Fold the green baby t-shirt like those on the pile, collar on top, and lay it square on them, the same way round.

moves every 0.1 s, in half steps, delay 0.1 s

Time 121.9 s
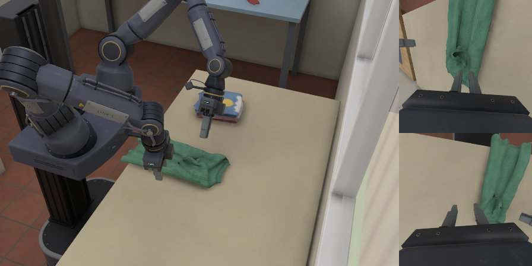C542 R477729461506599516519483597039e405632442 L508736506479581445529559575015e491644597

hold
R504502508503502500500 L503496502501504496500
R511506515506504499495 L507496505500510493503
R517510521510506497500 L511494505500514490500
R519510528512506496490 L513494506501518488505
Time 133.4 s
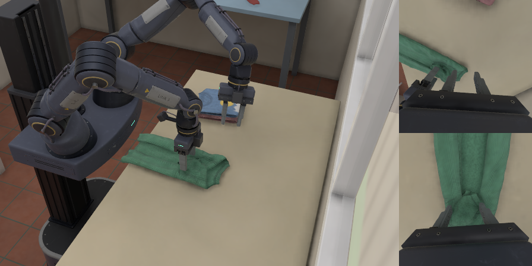C542 R495745489500600500534500594065e442638460 L530727514487594469599512495041e496648594

R504472483504480498496 L499502494500510497503
R505470479504474498500 L501502496500510497500
R507470476504468498494 L500502497500510497500
R508472474504462498500 L501502496501510496500
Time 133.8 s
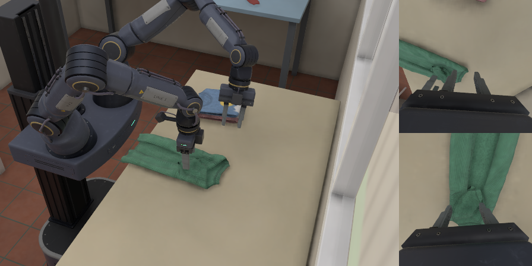C542 R496740485502600503518497598065e437637455 L530728513487595470599510488042e497650593

R510474472505462496495 L501502496501510496500
R511478471505460496500 L501502496500510497500
R511480474503460495500 L498502496501508498500
R512486476503462495500 L498502496501508498500
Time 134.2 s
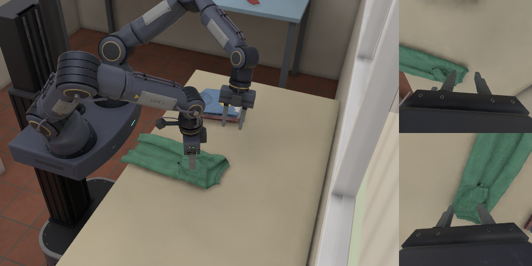C542 R499735479502600507490493599056e434638450 L531729512487595471598507481044e497651592

R509490477503466495496 L499502494501508498500
R509496480503466495500 L499504494501508498500
R511498481503466495500 L499504494502508497500
R514500480503464495500 L499504494502510497500
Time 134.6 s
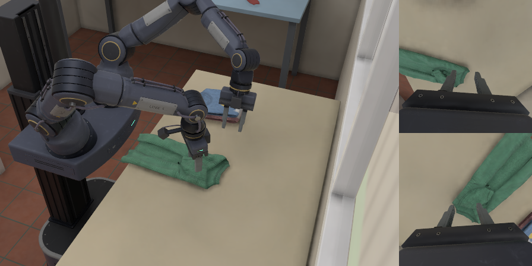C542 R501733474504599511464491593052e432640446 L531730510487595473597507475044e498652590

R514500480503464495500 L499504492501510498500
R514500480505462493500 L497504490501508498500
R514502480505462493496 L499504492502508497500
R514500480503462495500e507530476 L499504492502508497500
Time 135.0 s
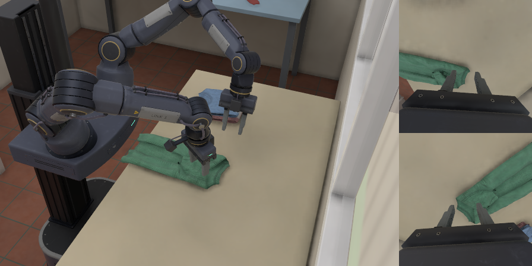C542 R505733470504599515440490579052e433644441 L531731509486596475595505469044e499653588

R514500483503462495495 L499506492501508498500
R513502482503464495500 L499504492501508498500
R511502484503466495500 L497502493501508498503
R509500487502472494500 L496502495503506500500
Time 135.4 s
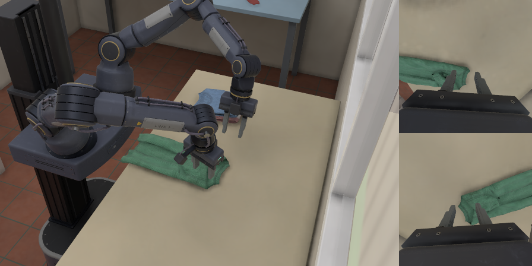C542 R508734466503598519421491560047e434650437 L531732507487596477593504463044e500654585

R510500490502476494500 L498502496503504500500
R507500490502480497500 L498502496501504498500
R505500493502486497500
R501498498501492498500 L498500499
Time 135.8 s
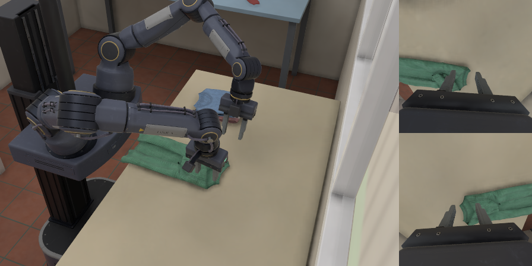C542 R510734463502598521412492546047e435653435 L531733506486597479592504460047e500655583

R499498502
hold
hold
R499506504 L496506495503502500500
R500514510499500502500 L492514487506502499500
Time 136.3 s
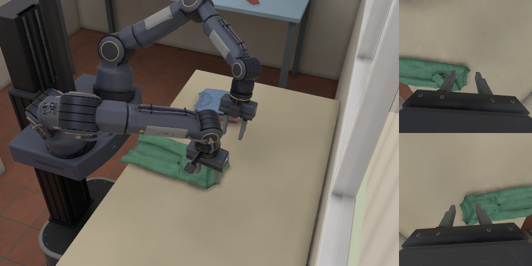C542 R510734463502598521410493544047e435654434 L531733505486597479592504460047e500655583

R500520514495498504500 L491524479507502500500
R501522516495498504500 L490528476509502501500
R502526518495498504500 L488530475510502500500
R502528518497498505500 L490530473510502500500
